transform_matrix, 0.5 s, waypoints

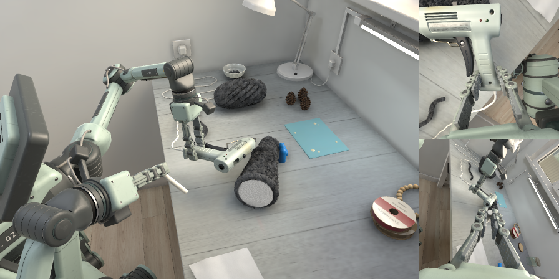R 354 212 283, -6 90 -43, 79 30 53, 9. L 277 447 126, 21 -10 -97, 11 -99 12, 36. Camera 687 -90 718, -43 64 -64, 85 53 -4
right matrix: -0.605 0.795 -0.055 0.354 0.310 0.299 0.902 0.212 0.734 0.529 -0.427 0.283; gripper: 0.009
left matrix: 0.972 0.108 0.209 0.277 0.130 -0.987 -0.096 0.447 0.196 0.120 -0.973 0.126; gripper: 0.036

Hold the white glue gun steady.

right matrix: -0.925 0.334 -0.183 0.329 -0.025 0.427 0.904 0.226 0.380 0.841 -0.386 0.281; gripper: 0.000
left matrix: 0.940 -0.110 0.322 0.285 -0.036 -0.973 -0.228 0.436 0.338 0.202 -0.919 0.167; gripper: 0.000
